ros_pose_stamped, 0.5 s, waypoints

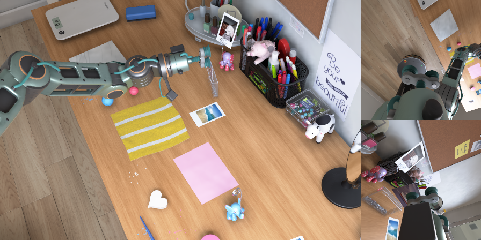R 731 -512 886, 50 -87 6, -15 -2 99, 0. L 556 -31 1124, 0 0 -100, 0 -100 0, 40. Camera -65 -769 1707, 55 25 -79, 33 -94 -7
right_pose: {position: {x: 0.7313, y: -0.5119, z: 0.8861}, orientation: {x: 0.675, y: 0.130, z: 0.236, w: 0.687}}
right_gripper: {position: 0.0000}
left_pose: {position: {x: 0.5560, y: -0.0310, z: 1.1243}, orientation: {x: -1.000, y: 0.000, z: 0.000, w: 0.000}}
left_gripper: {position: 0.0400}

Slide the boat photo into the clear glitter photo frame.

right_pose: {position: {x: 0.7333, y: -0.5094, z: 0.8785}, orientation: {x: 0.674, y: 0.129, z: 0.237, w: 0.688}}
left_pose: {position: {x: 0.5556, y: -0.0310, z: 1.1246}, orientation: {x: -1.000, y: 0.000, z: 0.000, w: 0.000}}
